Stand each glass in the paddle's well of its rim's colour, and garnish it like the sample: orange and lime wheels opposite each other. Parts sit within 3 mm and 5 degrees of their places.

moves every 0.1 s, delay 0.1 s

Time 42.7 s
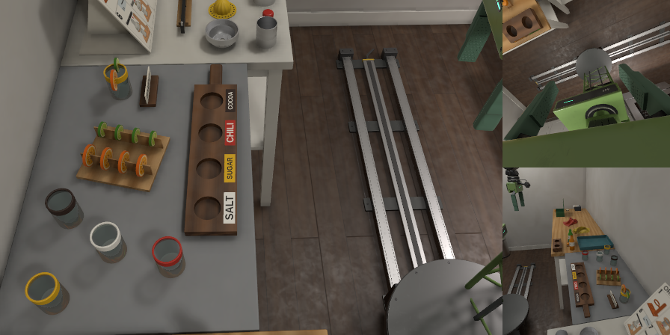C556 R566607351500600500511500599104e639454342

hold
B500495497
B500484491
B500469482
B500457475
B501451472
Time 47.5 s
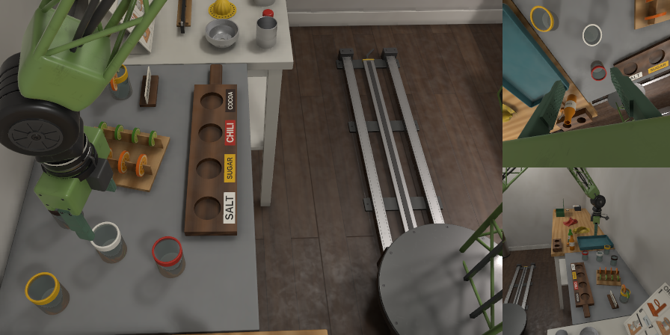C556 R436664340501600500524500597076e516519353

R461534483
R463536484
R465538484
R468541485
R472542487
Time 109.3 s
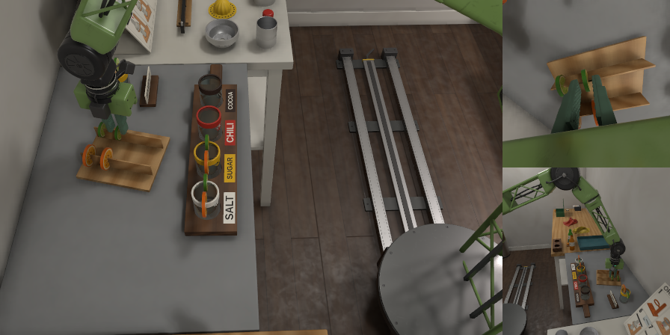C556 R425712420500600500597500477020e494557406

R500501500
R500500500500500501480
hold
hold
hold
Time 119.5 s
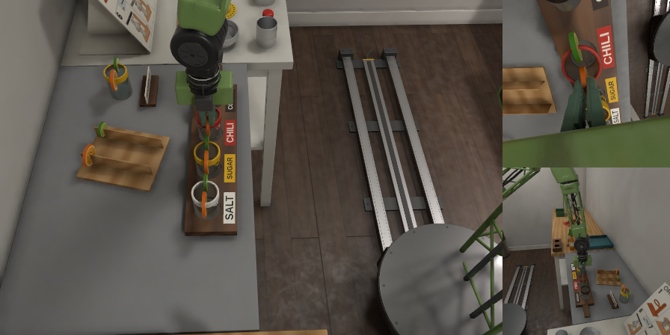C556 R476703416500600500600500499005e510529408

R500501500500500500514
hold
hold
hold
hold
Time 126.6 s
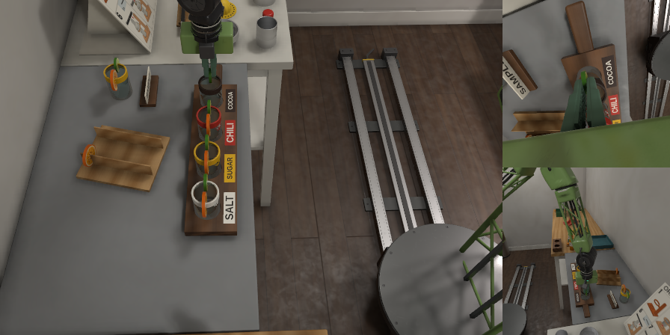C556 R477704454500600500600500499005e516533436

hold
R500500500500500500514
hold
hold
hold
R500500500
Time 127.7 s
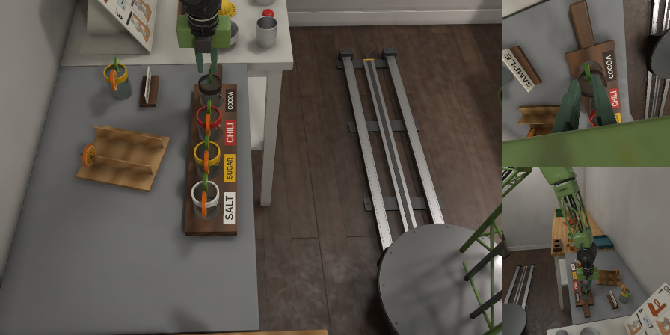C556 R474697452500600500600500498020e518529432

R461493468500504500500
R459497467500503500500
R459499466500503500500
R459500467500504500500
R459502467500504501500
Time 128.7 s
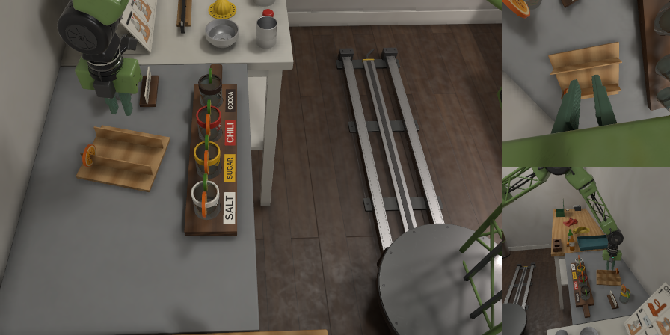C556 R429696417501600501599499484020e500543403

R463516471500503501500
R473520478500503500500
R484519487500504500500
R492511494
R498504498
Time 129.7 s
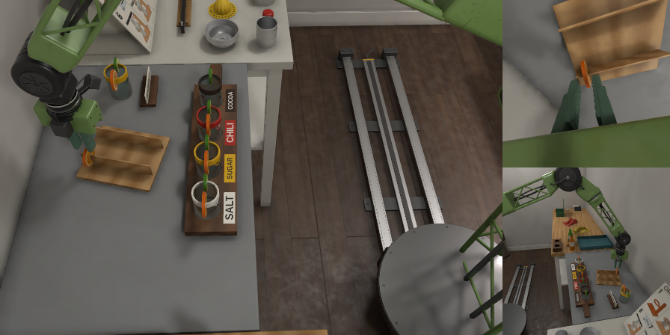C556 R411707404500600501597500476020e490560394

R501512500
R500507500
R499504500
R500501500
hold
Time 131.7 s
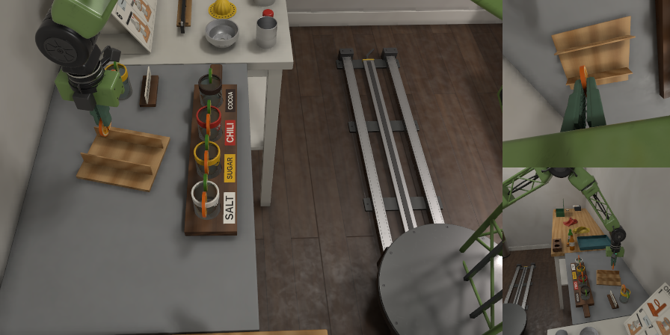C556 R425694412499600500598501482005e498544399

R543490526500496499500
R543493526500496499500
R543494526500497499500
R543495526500497499500
R542498527500496499500
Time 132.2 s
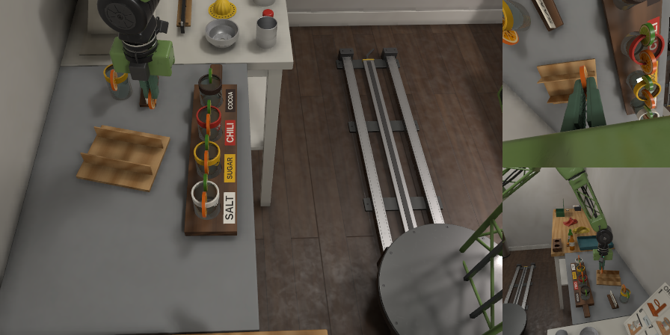C556 R450689426499600500599501489005e510530409

R543501527500496500500
R543503527500497500500
R541506525501497499500
R531511519501496499500
R520513512500496500500
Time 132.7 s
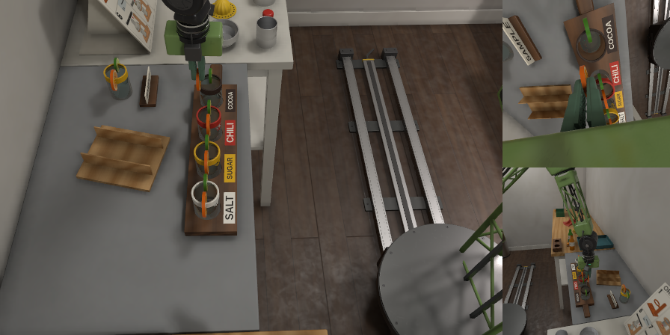C556 R473691439500600500600501496005e518523421

R509509505
R502503502
R500500500
hold
R500501500
R500505500
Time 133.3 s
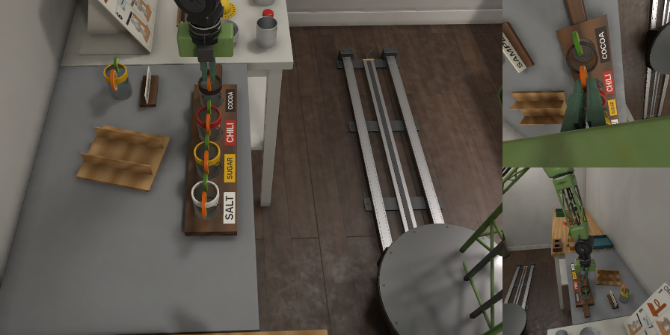C556 R477694441499600500600501499005e519524425

R500510500
R499514500
R499515500
R500513500
R500511500
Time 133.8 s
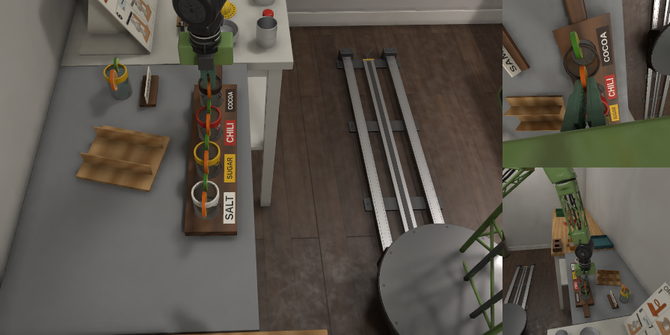C556 R477701441500600500600500499005e516529426

R500507500
R500504500
hold
hold
hold
R500500500500500499514
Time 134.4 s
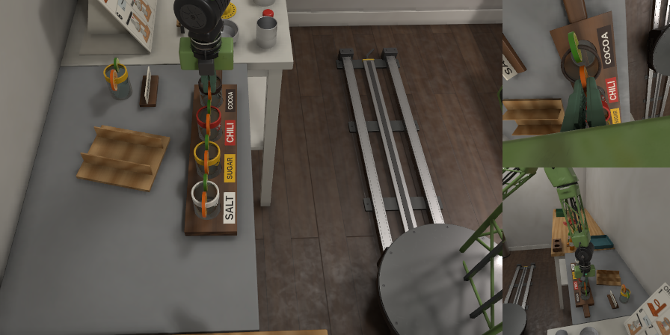C556 R477703441499600500600501499005e514531427

hold
hold
hold
hold
hold
R500495500
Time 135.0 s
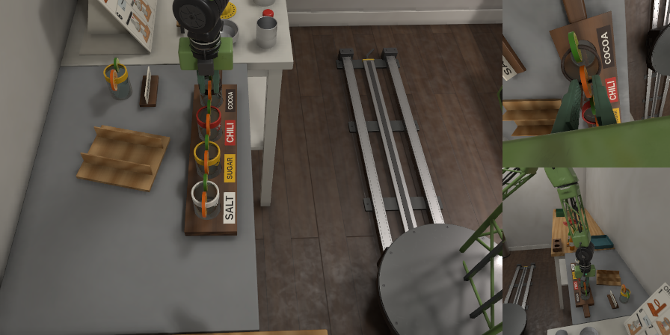C556 R477703441500600500600500499020e514532427

R500486500
R500475499
R498464499
R497458498
R494455496
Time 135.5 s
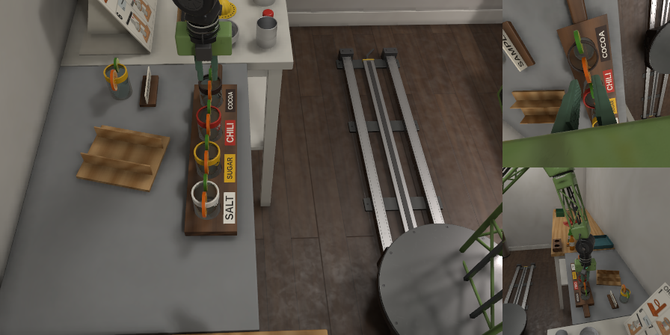C556 R476690441500600500600500499020e519523425

R490457493500500500540
R487459491500500500540
R487468490500500500540
R487481491500500500540
R490493494500500500540
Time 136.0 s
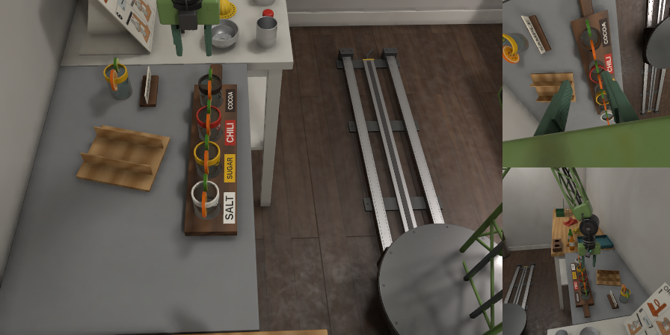C556 R470669437500600501600500499056e529509417

R496498497500500500540
R500499499500500500527
R500500500
hold
hold
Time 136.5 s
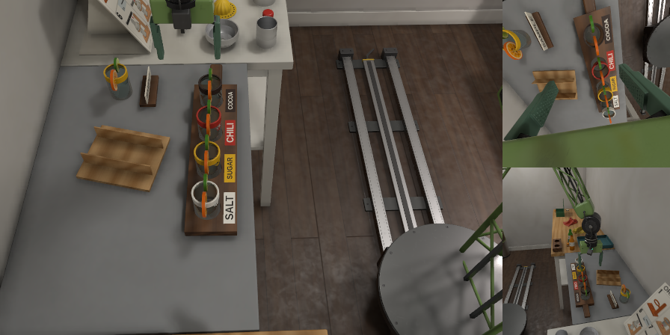C556 R468668436500600501600500499104e529509415

hold
hold
hold
hold
hold
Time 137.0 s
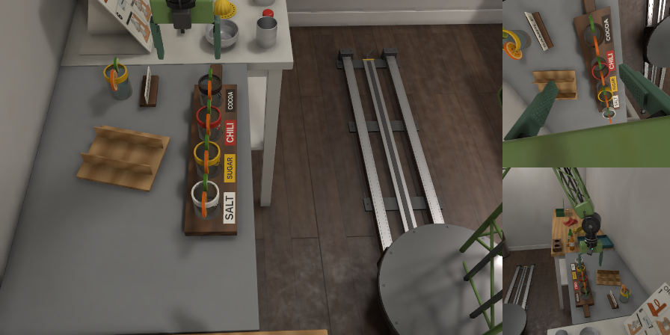C556 R468668436500600500600500499104e529509415

hold
hold
hold
hold
hold
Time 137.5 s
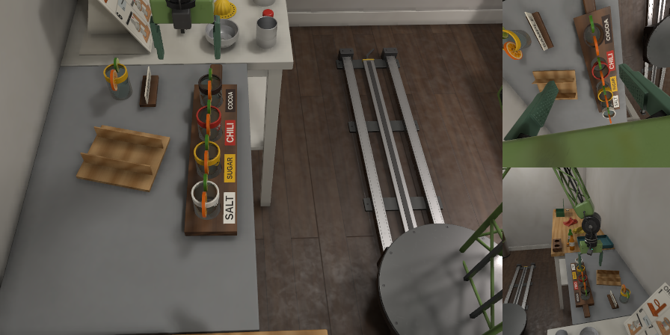C556 R468668436500600500600500499104e529509415

done
